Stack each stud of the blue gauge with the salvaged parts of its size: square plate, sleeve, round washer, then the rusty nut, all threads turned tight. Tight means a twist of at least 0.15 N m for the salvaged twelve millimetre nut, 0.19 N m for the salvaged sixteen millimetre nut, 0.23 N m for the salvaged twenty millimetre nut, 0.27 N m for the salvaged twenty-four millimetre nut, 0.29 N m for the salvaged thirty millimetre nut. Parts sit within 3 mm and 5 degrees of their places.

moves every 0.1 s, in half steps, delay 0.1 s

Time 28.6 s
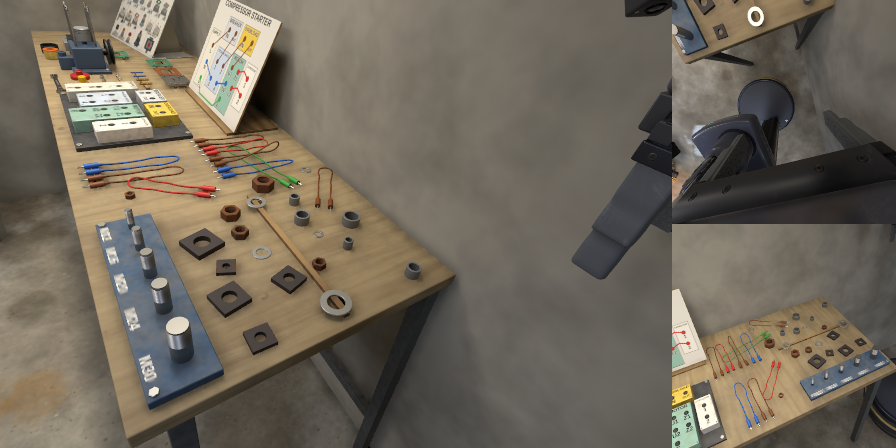C536 R562536299500600499583501556110e526467224

hold
B503497501
B509491504
B518482507
B527473511
B534466514
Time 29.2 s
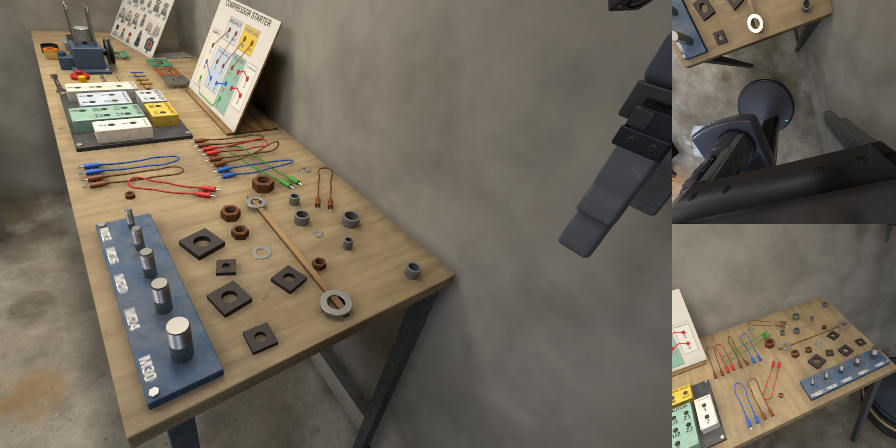C536 R562536309500600499582501557110e528467234

B539460516
B542457517
B544456517
B544456517
B541459517
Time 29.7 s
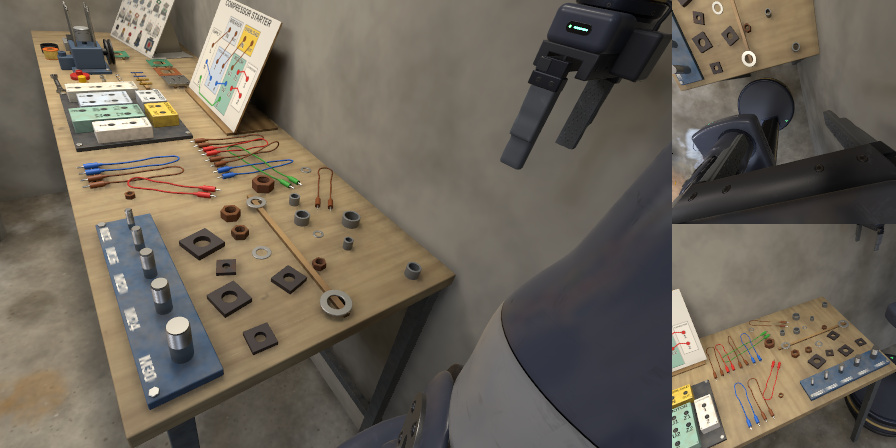C536 R562536343500600499578501562110e533467265

B537463516
B530470512
B521478508
B513486505
hold
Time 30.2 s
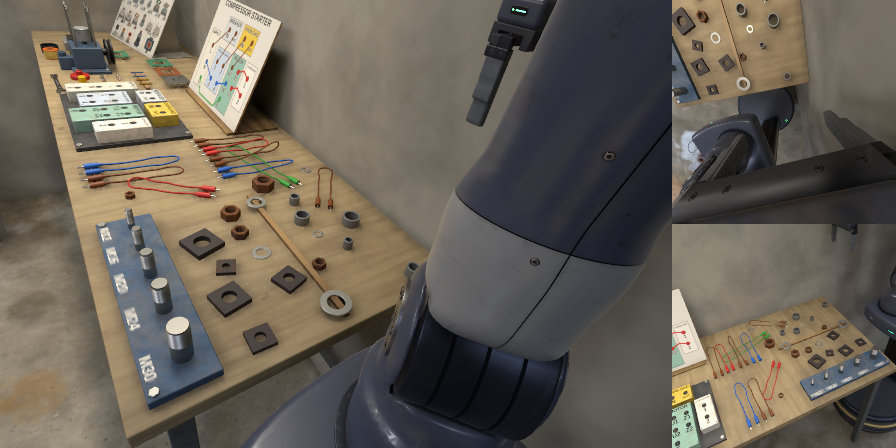C536 R561536365500600499575501566110e536467285

hold
R488506498500508500500 B500500500
R473518504500518500463
R448534510500524500500
R427546511500526500500
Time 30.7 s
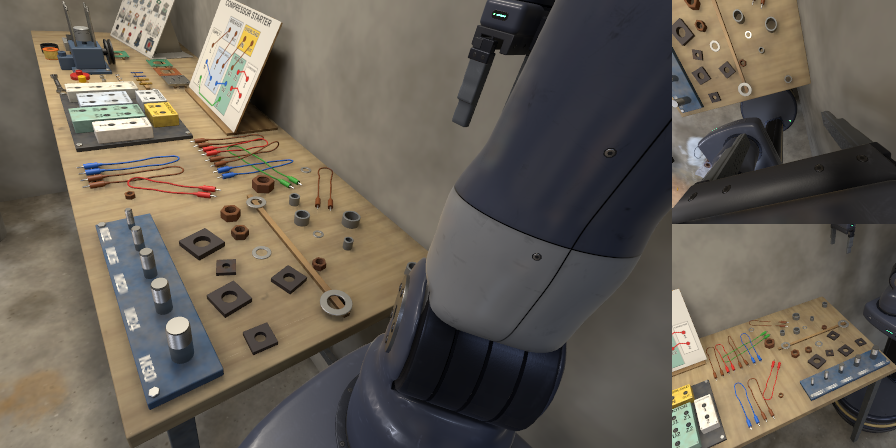C536 R555540366500600499582501557096e536467285

R415556513500528502500
R411558513502528502500
R409560514502530502500
R409560514502530502500
R409560514500528502500
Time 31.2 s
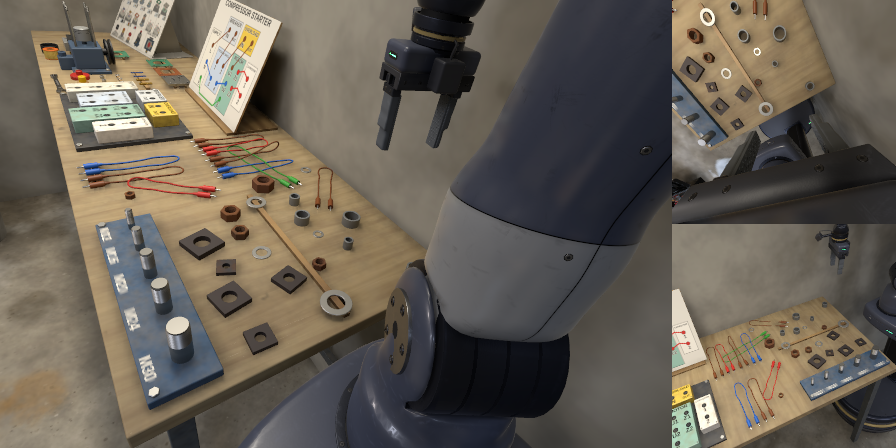C536 R532556369500600499595500533073e539467291

R409560514500528502500
R409560514502530502500
R409560514502530502500
R409560514500528502500
R409558514500528502500
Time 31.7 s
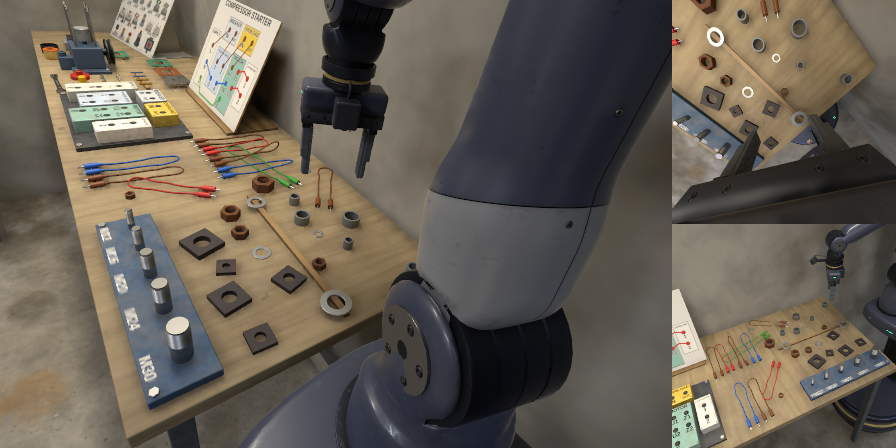C536 R507572373500600499600500506073e533468307

R409558514502528502500
R409558512502528502500
R411558513500528502500
R411558515500528502500
R409560514500530502500
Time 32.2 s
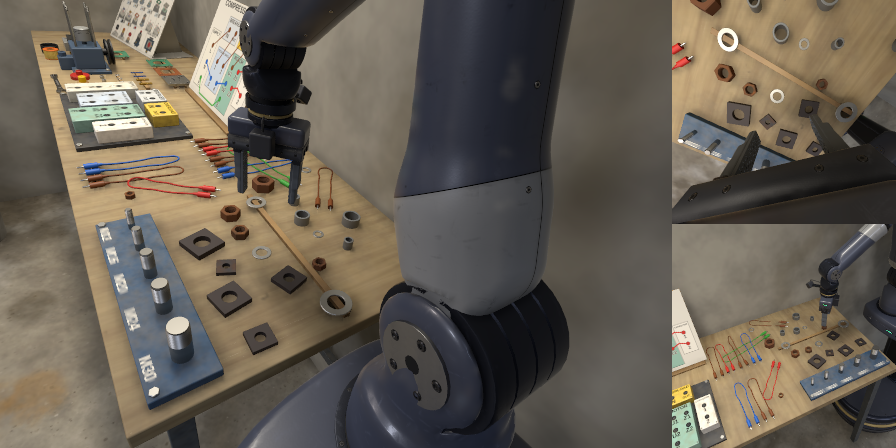C536 R482589376501600500598499479073e518474324

R409560514502530502500
R411562515502528502500
R415562513500528502500
R434558510500528502500
R450554507502528502500
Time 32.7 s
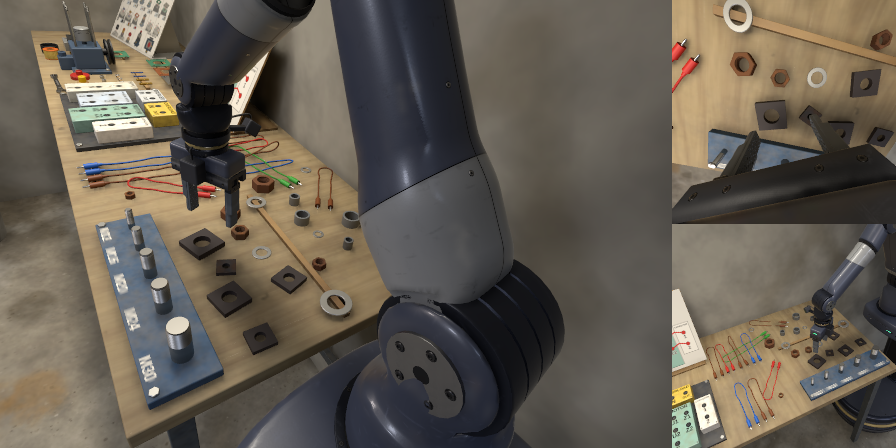C536 R460605379501600500589499454073e500486336

R475540504502520502500
R491526503500512502500
R500512500
hold
hold
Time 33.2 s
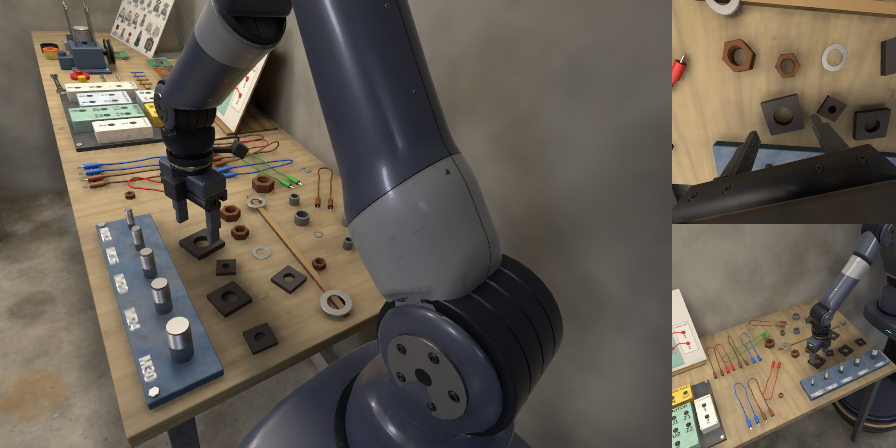C536 R456612380500600500583500444073e496491339

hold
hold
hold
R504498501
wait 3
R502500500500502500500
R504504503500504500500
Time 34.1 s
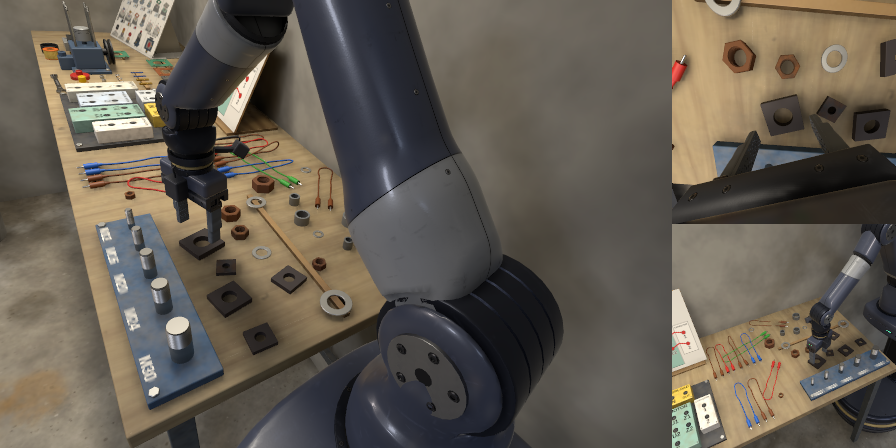C536 R456612380500600500583500444073e496491339

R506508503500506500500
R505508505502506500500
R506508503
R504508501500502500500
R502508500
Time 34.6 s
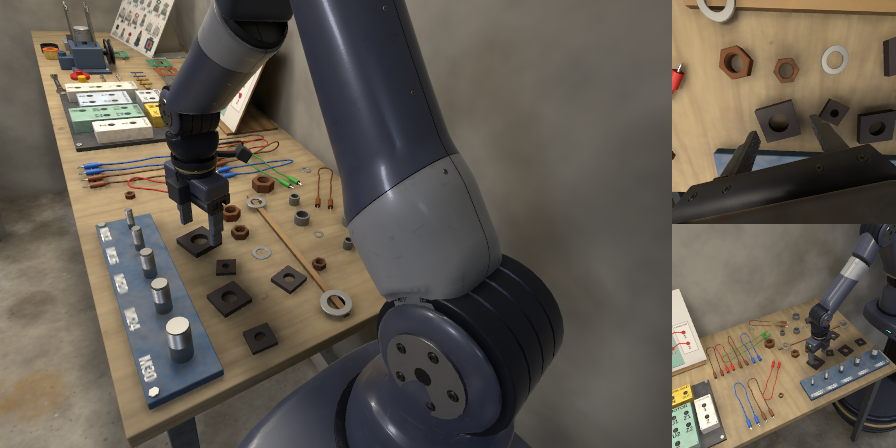C536 R457614381500600500581500441073e495492340

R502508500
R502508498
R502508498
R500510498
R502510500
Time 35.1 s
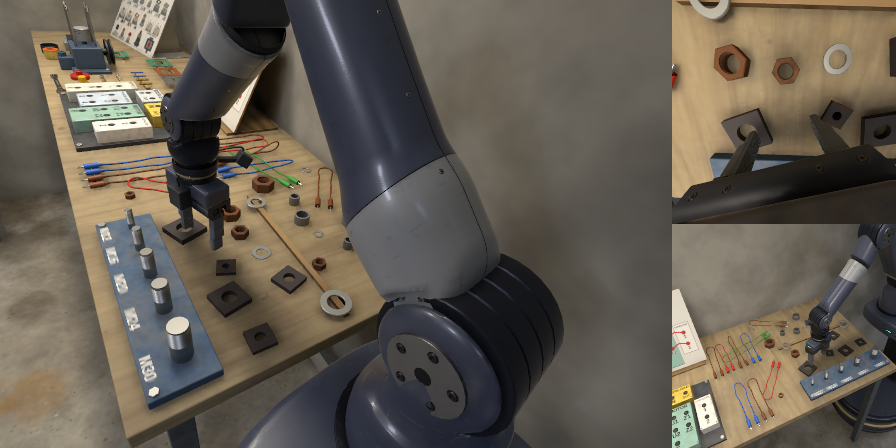C536 R457617381500600500580500441073e494493341

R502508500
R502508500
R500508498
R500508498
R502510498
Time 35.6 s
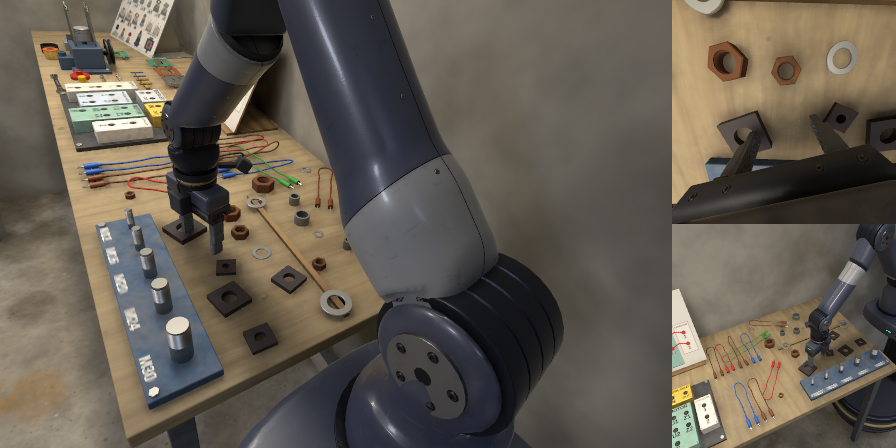C536 R457619381500600501580501441073e494494342

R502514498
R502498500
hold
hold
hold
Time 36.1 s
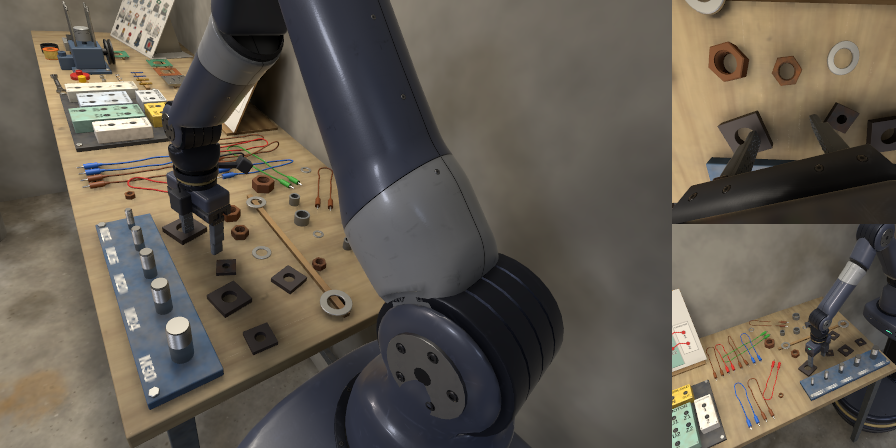C536 R457619381500600501580501441073e494495342

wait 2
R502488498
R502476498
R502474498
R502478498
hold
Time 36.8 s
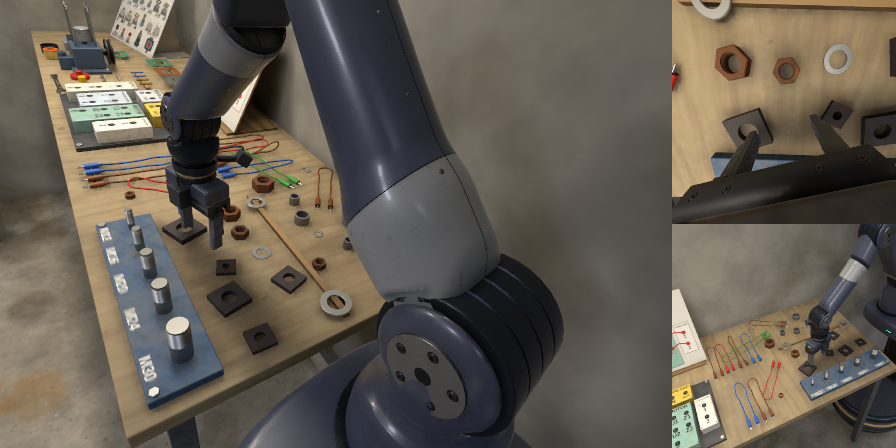C536 R457615381500600500581500441073e495492340

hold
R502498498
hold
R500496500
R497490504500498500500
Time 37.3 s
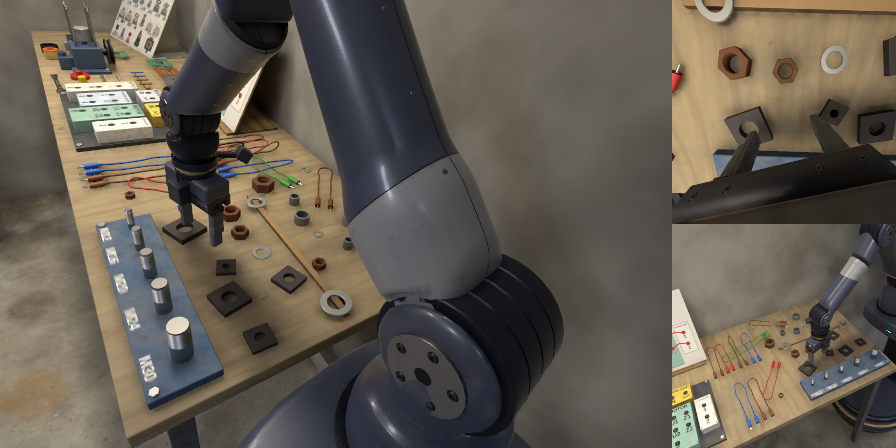C536 R457614381500600500581500441073e496492340

R491482509
R474486522500496500500
R458496536500496500500
R456512538500496500500
R465522531500496500500
